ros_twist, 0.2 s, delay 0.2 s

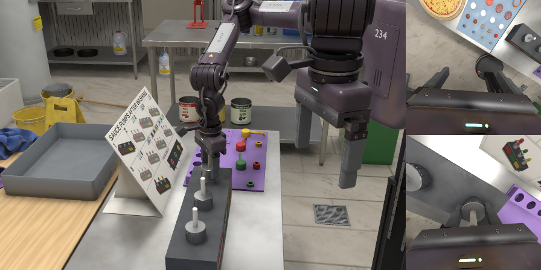R 437 -247 944, 1 -1 -100, 16 -99 1, 50. L 456 344 1297, 0 0 -100, 0 -100 0, 110. Base. Camera 774 817 1601, -26 -86 -44, -96 29 -2

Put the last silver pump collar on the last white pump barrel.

right_twist: {linear: {x: 0.003, y: 0.002, z: -0.001}, angular: {x: 0.01, y: 0.01, z: -2.00}}
right_gripper: {position: 0.042}
left_twist: {linear: {x: 0.000, y: 0.000, z: 0.000}, angular: {x: 0.00, y: 0.00, z: 0.00}}
left_gripper: {position: 0.110}
cmd_vel: {linear: {x: 0.000, y: 0.000}, angular: {z: 0.00}}
